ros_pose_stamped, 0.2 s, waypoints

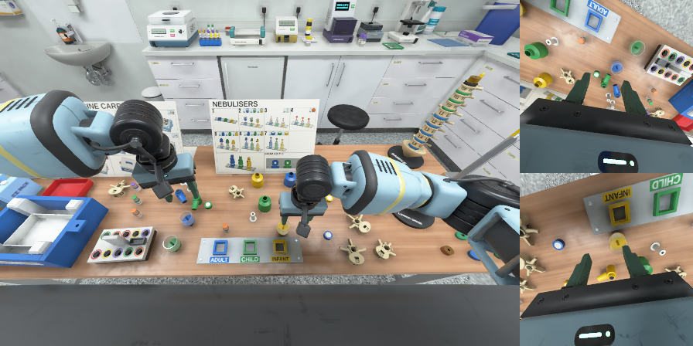R 391 -106 103, 0 2 -100, -2 100 2, 56. L 414 202 208, -1 0 -100, -20 98 0, 56. Base. Head 0 50. Camera 169 0 592, 64 0 -77, 0 -100 0
right_pose: {position: {x: 0.3906, y: -0.1056, z: 0.1030}, orientation: {x: 0.012, y: -1.000, z: -0.009, w: 0.001}}
right_gripper: {position: 0.0562}
left_pose: {position: {x: 0.4136, y: 0.2025, z: 0.2079}, orientation: {x: 0.102, y: -0.995, z: 0.002, w: 0.003}}
left_gripper: {position: 0.0562}
base: {forward: 0.0000, left: 0.0000, turn_left: 0.000}
head: {pan: 0.000, tilt: 0.879}

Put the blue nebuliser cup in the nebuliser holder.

right_pose: {position: {x: 0.3923, y: -0.0783, z: 0.0884}, orientation: {x: 0.012, y: -1.000, z: -0.011, w: -0.001}}
left_pose: {position: {x: 0.4236, y: 0.2234, z: 0.1574}, orientation: {x: 0.119, y: -0.993, z: 0.002, w: 0.000}}
